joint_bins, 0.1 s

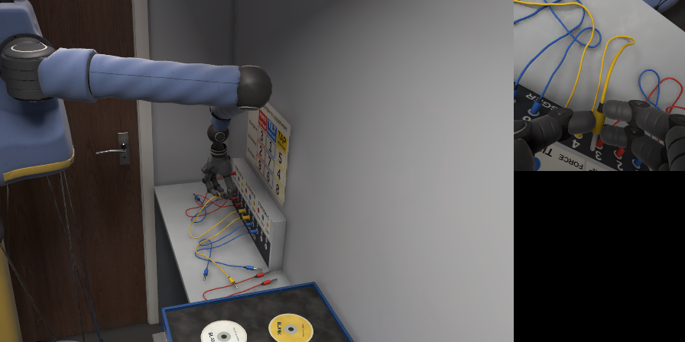R joints 90 30 -118 108 -61 -12 58, 687 -111 163, 7 2 -100, -30 95 0, 5, tips 0 -15 158, 15 13 160, -15 12 160. Torso joints 946. Base. Camera -64 -1661 1144, 45 77 -45, 88 -48 6

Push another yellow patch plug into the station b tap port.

128 134 127 128 128 126 140 0 128 128 128 128 128 128 128 128 128 129 128 128 128
